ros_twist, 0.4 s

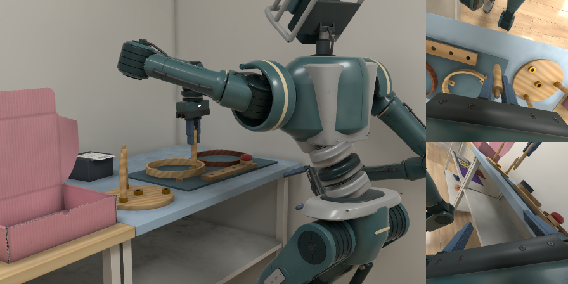R 238 -128 766, 44 88 -19, 62 -14 77, 110. L 374 182 955, 0 -1 -100, -25 97 -1, 18. Base. Camera -899 1139 1240, 76 -62 -18, -63 -78 0

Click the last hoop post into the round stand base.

right_twist: {linear: {x: 0.000, y: 0.000, z: 0.000}, angular: {x: 0.00, y: 0.00, z: 0.00}}
right_gripper: {position: 0.110}
left_twist: {linear: {x: -0.063, y: 0.224, z: -0.006}, angular: {x: 0.00, y: 0.00, z: -0.05}}
left_gripper: {position: 0.000}
cmd_vel: {linear: {x: 0.000, y: 0.000}, angular: {z: 0.000}}
